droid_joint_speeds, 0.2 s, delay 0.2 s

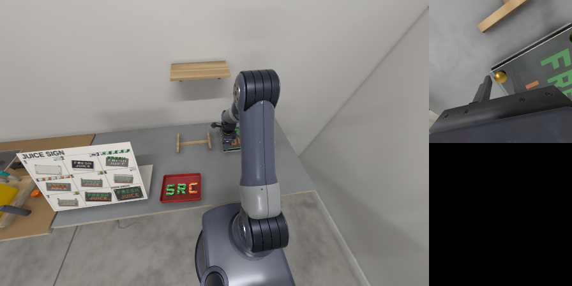R joints 0 49 88 0 43 104, 523 -2 56, 0 0 -100, 97 -24 0, 42. Torso joints 590. Base. Head -8 52. Camera 16 143 749, 61 -9 -79, -14 -99 0

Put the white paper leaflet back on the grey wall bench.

[-0.03, -0.33, -0.04, 0.00, 0.37, 0.03, 0.55, 0.000, 0.000, 0.000, 0.00, 0.00, 0.00]
